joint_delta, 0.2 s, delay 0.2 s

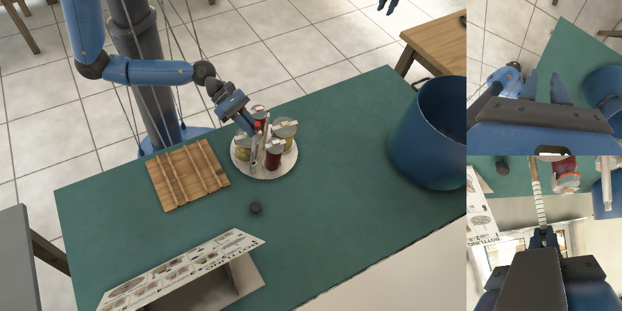R joints -32 -21 112 -51 -47 -120, 469 -123 237, 89 -12 -45, 13 99 0, 12. L joints 35 49 51 0 -100 -139, 589 568 307, 0 0 -100, 97 -25 0, 28. Torso joints 816. Base. Camera 765 -653 1013, -32 45 -83, 82 57 0

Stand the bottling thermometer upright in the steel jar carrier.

R502507470479517525488 L499504491499504501500 B500500500
